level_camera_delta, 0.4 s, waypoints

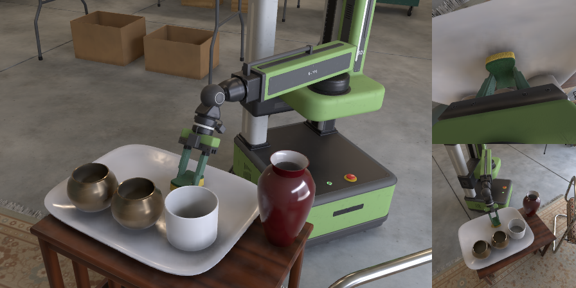R -71 764 1080, -27 85 -45, 86 0 -52, 43. Camera 1253, 1 51 86, 100 -2 0

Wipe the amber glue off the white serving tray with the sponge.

R500510500508500496497
